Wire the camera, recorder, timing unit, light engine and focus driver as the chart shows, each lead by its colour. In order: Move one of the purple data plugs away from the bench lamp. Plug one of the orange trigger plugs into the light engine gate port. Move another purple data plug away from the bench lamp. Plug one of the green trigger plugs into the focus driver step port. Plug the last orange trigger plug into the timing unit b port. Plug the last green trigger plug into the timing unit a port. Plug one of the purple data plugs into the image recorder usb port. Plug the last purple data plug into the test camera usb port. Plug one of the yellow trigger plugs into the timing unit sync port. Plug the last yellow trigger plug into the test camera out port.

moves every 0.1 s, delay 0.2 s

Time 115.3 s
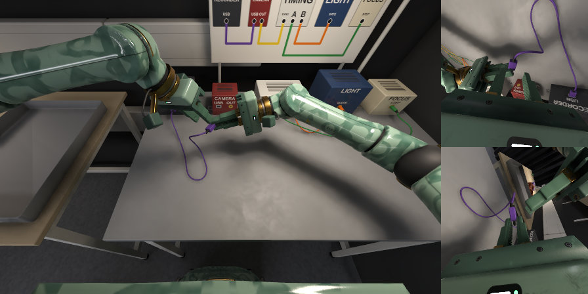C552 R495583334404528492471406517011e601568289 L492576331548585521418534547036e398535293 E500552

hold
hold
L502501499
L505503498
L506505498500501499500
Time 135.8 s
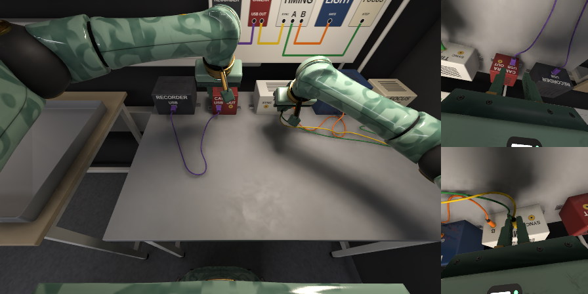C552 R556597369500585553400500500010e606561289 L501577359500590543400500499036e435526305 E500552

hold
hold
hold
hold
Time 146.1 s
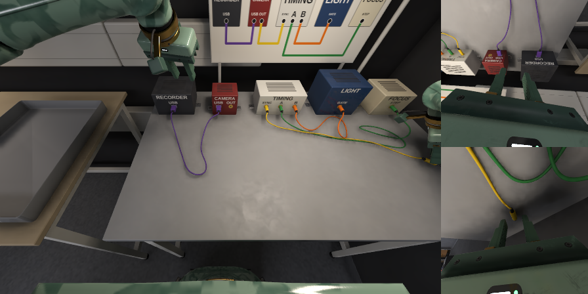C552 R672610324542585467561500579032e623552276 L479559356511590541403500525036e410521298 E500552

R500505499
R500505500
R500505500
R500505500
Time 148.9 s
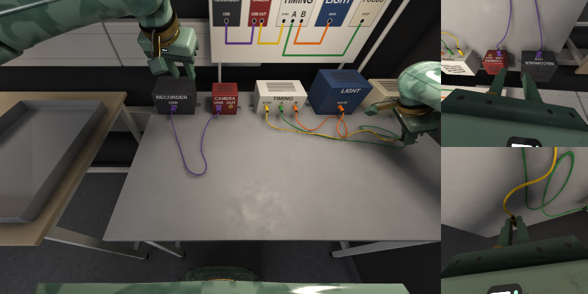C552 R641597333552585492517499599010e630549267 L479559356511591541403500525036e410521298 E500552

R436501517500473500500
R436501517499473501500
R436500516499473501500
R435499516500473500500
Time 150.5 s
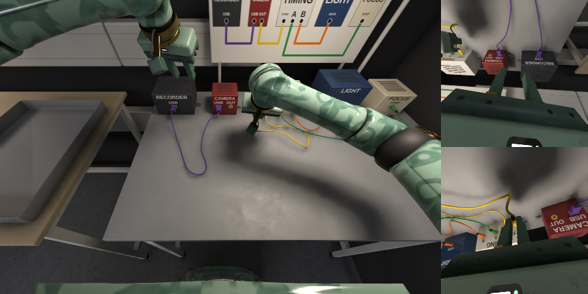C552 R530598360508585551401501514010e588563298 L479559356511590541403500525036e410521298 E500552

R495504515
R500502509
hold
hold
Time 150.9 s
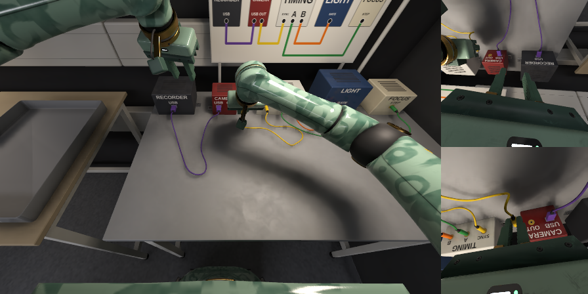C552 R520600368500585552400500500010e580564300 L479559356511590541403500525036e410521298 E500552

R501500499500500500500
hold
R499500500
R496501500
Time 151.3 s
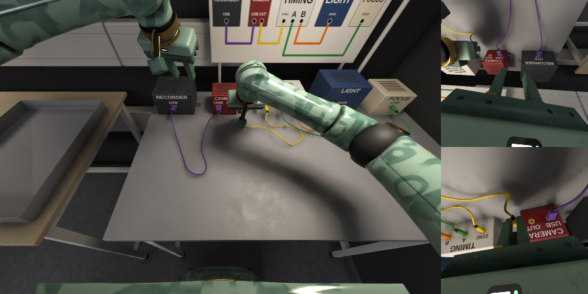C552 R520601369500585553400500500010e580564300 L479559356511590541403500525036e410521298 E500552

R494501500
R495502500
R495502500
R495501500
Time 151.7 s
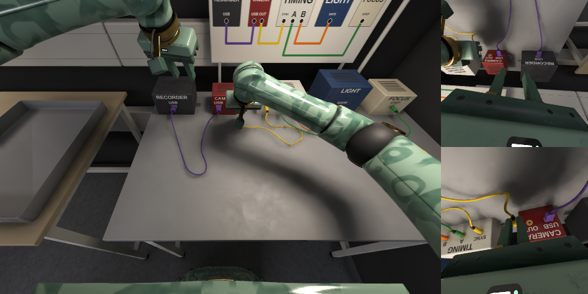C552 R518601369500585553400500500010e578564300 L479559356511590541403500525036e410521298 E500552

R495501500
R495501500
R495502500
R495502500
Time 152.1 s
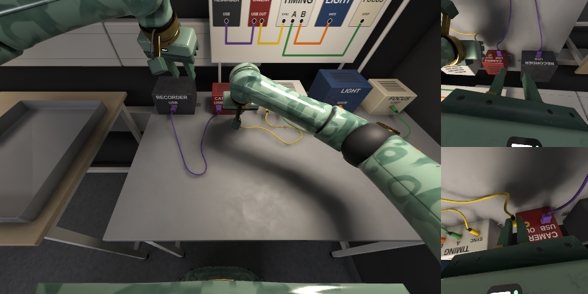C552 R516602370500585553400500500010e576564301 L479559356511590541403500525036e410521298 E500552

R494501500
R494501500
R495501501501499500500
R495501501
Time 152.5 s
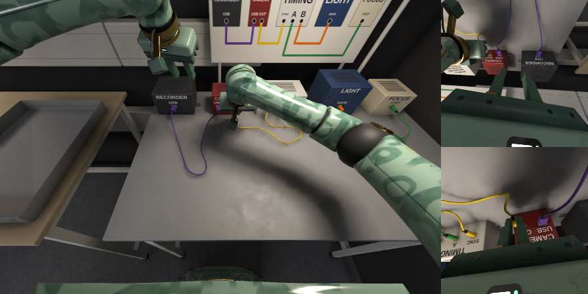C552 R514603370500585553400500500010e574564301 L479559356511590541403500525036e410521298 E500552

R495501501
R496501502
R497501503
R497501504
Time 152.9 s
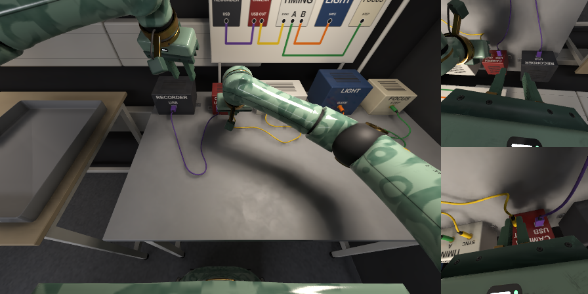C552 R511604371500585553400500499010e572565301 L479559356511590541403500525036e410521298 E500552

R498500504
R500499505
R500499505
R500499505
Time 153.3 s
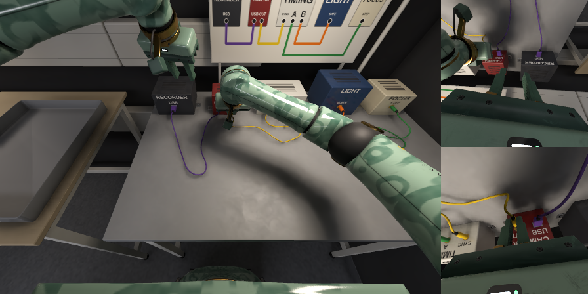C552 R511605373500585553400500499010e570564301 L479559356511590541403500525036e410521298 E500552

R501499506
R501500506
R501500507
R501500507
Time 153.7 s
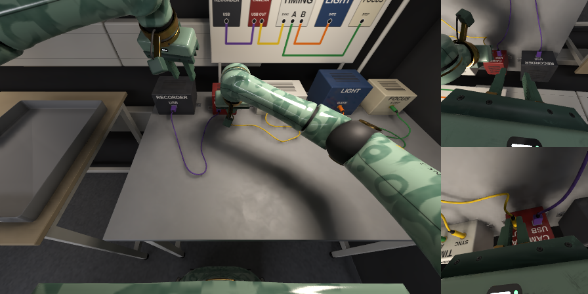C552 R510604375499585553400500499010e568564302 L479559356511590541403500525036e410521298 E500552

R501500508
R501500509
R501500511
R501500510
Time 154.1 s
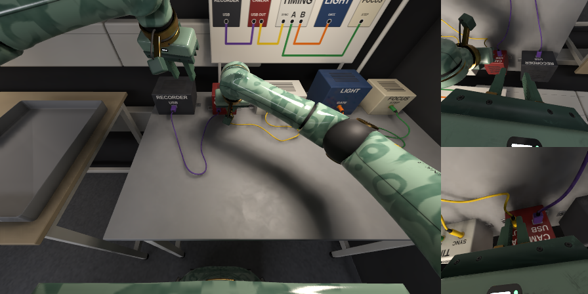C552 R510604377500585552400500499010e567563303 L479559356511590541403500525036e410521299 E500552

R501500501501500500500
hold
hold
hold
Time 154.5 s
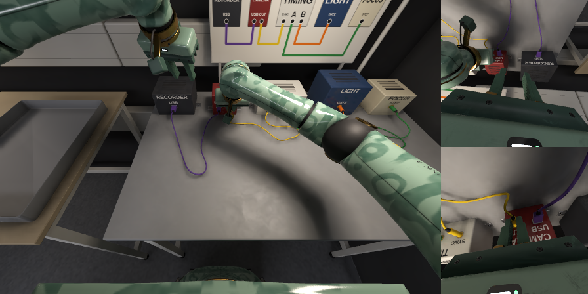C552 R510604377500585552400501499010e566563302 L479559356511590541403500525036e410521298 E500552

R500500501
hold
R501500500
R501500499
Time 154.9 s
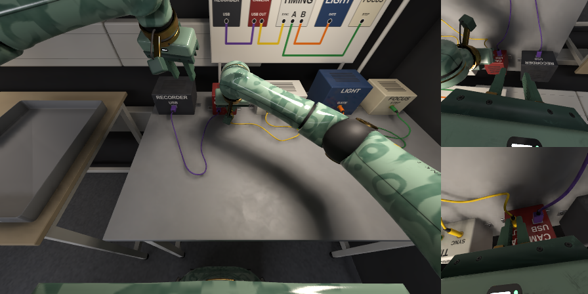C552 R510604377500585552400501499010e566563302 L479559356511590541403500525036e410521298 E500552

hold
hold
hold
hold
R501500498500501500521
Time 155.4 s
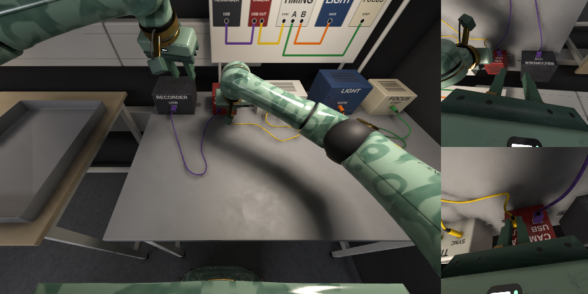C552 R510604377499585553400500498010e567563302 L479559356511590541403500525036e410521298 E500552

hold
R501500498500500500500
hold
R499494498
R499486495
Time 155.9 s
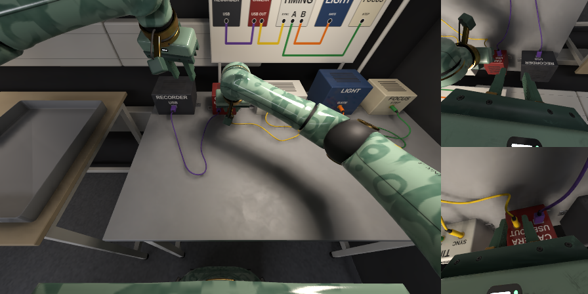C552 R511605377500585553400500499031e567563302 L479559356511590541403500525036e410521298 E500552

R500476491
R500468487
R500463482
R500461475
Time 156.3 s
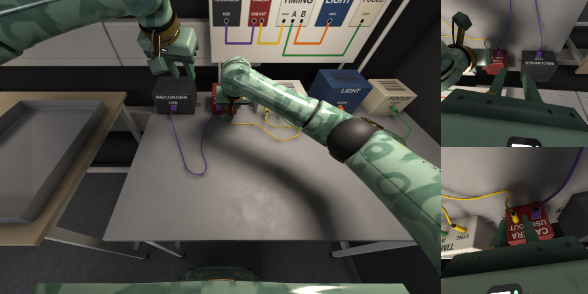C552 R510599374499585553400500499031e569562302 L479559356511590541403500525036e410521298 E500552

R500465473500500500503e511484503
R500471476
R500479482
R500486488
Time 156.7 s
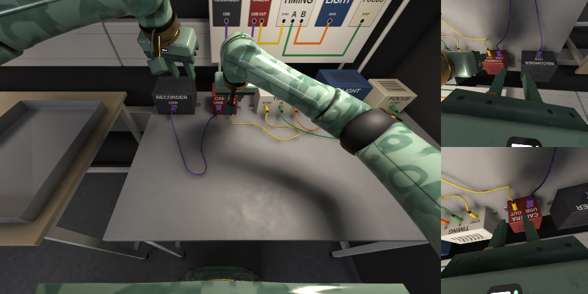C552 R511584365499585553400500499034e573557304 L479559356511590541403500525036e410521298 E500552

R500492493
R499497496
R500499498
hold
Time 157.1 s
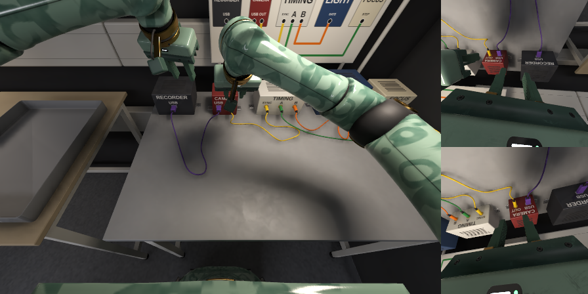C552 R511577359499585553400500499034e575553304 L479559356511590541403500525036e410521298 E500552

hold
hold
hold
hold
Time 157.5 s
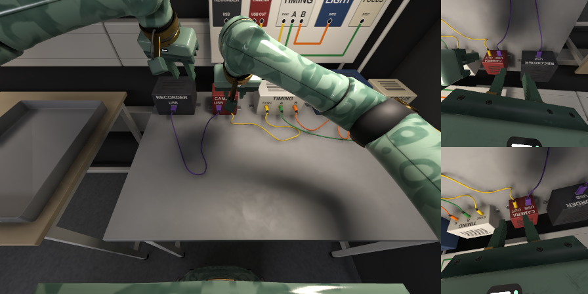C552 R511577359499585553400500499034e575553304 L479559356511590541403500525036e410521298 E500552

hold
hold
hold
hold
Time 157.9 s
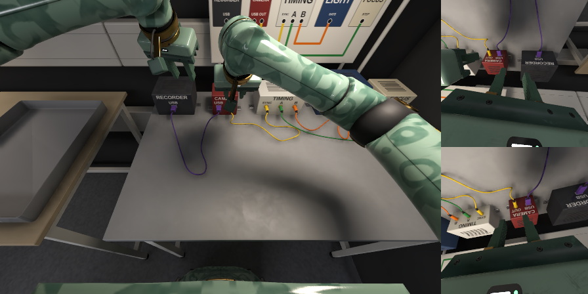C552 R511577359499585553400500499034e575553304 L479559356511590541403500525036e410521298 E500552

done
